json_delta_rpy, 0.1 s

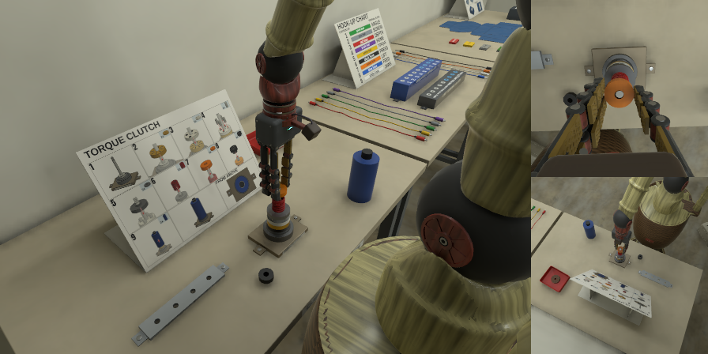R 415 -135 162, 0 0 -100, 0 -100 0, 38. Base. Camera 31 339 638, 53 -60 -60, -76 -65 -2

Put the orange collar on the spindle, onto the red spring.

{"arm": {"position": {"x": 0.3, "y": -0.7, "z": -4.5}, "grip": 0.26}}
